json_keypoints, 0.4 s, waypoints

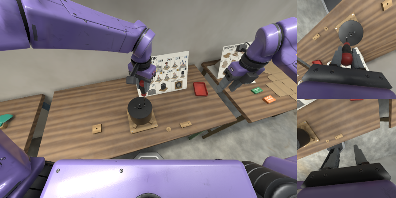R 406 -339 362, -1 0 -100, 7 -100 0, 46. L 420 24 350, -1 -1 -100, 49 87 -1, 29. Base. Head 0 57. Camera 120 0 719, 54 0 -84, 0 -100 0
{"right": {"points": [407.2, -339.2, 481.6, 404.0, -306.7, 361.5, 408.5, -372.1, 361.6]}, "left": {"points": [421.0, 25.0, 469.9, 432.3, 45.1, 349.6, 408.1, 2.6, 350.2]}, "base": [0.0, 0.0, 0.000], "head": [0.002, 1.001]}

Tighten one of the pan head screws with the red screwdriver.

{"right": {"points": [407.0, -339.2, 481.6, 403.8, -306.7, 361.6, 408.3, -372.1, 361.7]}, "left": {"points": [419.5, 25.0, 458.5, 424.0, 32.5, 338.4, 413.8, 15.3, 338.6]}, "head": [0.002, 0.999]}
